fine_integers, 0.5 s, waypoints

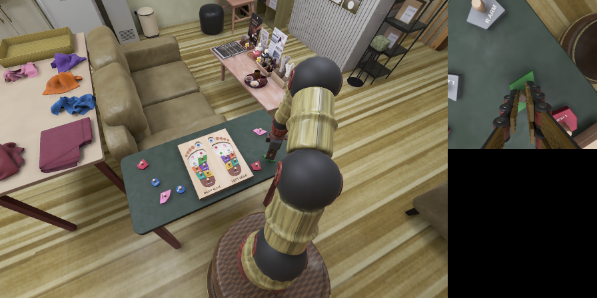R 425 -364 35, 0 0 -100, -72 69 0, 10. Base. Camera 39 150 967, 49 -28 -83, -50 -87 0
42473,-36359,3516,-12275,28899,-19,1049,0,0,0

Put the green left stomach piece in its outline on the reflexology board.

48318,-27958,10213,-14216,27964,-27,650,-4,14,0
